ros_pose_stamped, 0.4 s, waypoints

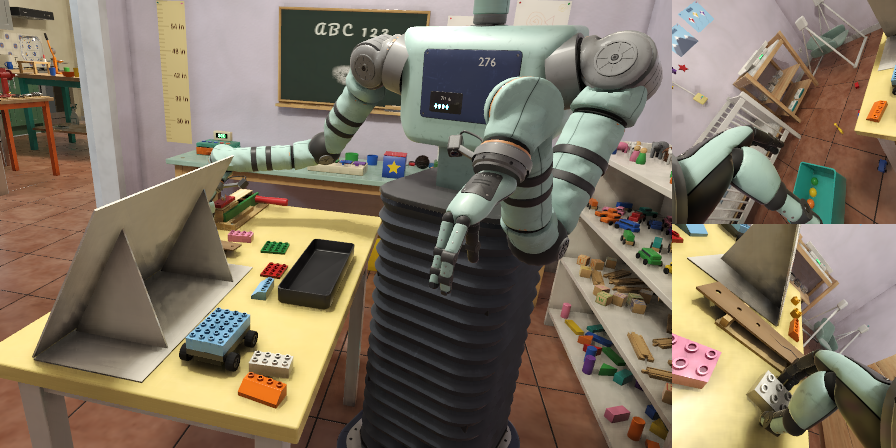R 249 -631 18, 0 0 -100, 100 9 0, 38, tips 13 14 104, 18 65 106, 4 65 106. L 471 172 243, 0 0 -100, -100 0 0, 81, tips 13 10 103, 18 -89 104, 3 -90 105. Base. Camera 938 341 457, -75 -57 -33, -61 79 5
right_pose: {position: {x: 0.2487, y: -0.6314, z: 0.0176}, orientation: {x: 0.676, y: 0.737, z: 0.000, w: 0.001}}
right_gripper: {position: 0.0385}
right_thumb: {thumb_x: 0.0128, thumb_y: 0.0136, thumb_z: 0.1043}
right_index: {index_x: 0.0177, index_y: 0.0645, index_z: 0.1057}
right_middle: {middle_x: 0.0037, middle_y: 0.0648, middle_z: 0.1055}
left_pose: {position: {x: 0.4705, y: 0.1720, z: 0.2434}, orientation: {x: 0.707, y: -0.707, z: -0.001, w: 0.000}}
left_gripper: {position: 0.0806}
left_thumb: {thumb_x: 0.0127, thumb_y: 0.0103, thumb_z: 0.1033}
left_index: {index_x: 0.0178, index_y: -0.0890, index_z: 0.1043}
left_middle: {middle_x: 0.0034, middle_y: -0.0895, middle_z: 0.1052}
base: {forward: 0.0000, left: 0.0000, turn_left: 0.000}

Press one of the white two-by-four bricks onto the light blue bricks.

right_pose: {position: {x: 0.2487, y: -0.6315, z: 0.0177}, orientation: {x: 0.673, y: 0.740, z: -0.006, w: -0.002}}
right_gripper: {position: 0.0237}
right_thumb: {thumb_x: 0.0128, thumb_y: 0.0193, thumb_z: 0.1043}
right_index: {index_x: 0.0177, index_y: 0.0557, index_z: 0.1057}
right_middle: {middle_x: 0.0037, middle_y: 0.0558, middle_z: 0.1055}
left_pose: {position: {x: 0.4708, y: 0.1726, z: 0.2431}, orientation: {x: 0.707, y: -0.707, z: -0.001, w: 0.000}}
base: {forward: 0.0001, left: 0.0000, turn_left: 0.000}
